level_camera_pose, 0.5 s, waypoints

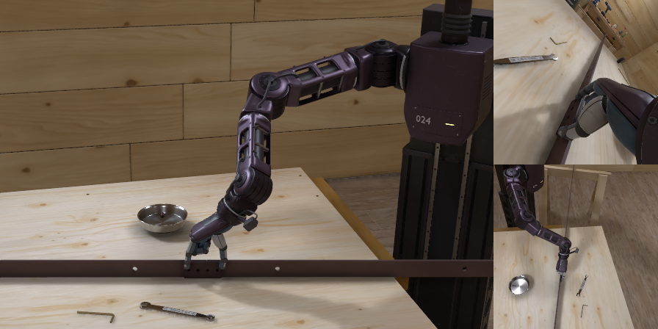R -70 847 1511, 0 100 4, -100 0 -4, 40, tips 14 5 105, 13 79 106, 5 37 57, -9 34 51, -18 34 46. Camera 886, 1 38 93, 100 -2 0
R482712628500600504400500496040t500500500i500500500m500500500r500500500l500500500

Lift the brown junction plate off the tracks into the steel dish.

R481712628500600504400500496061t498483498i499510497m500500505r500500502l500500501
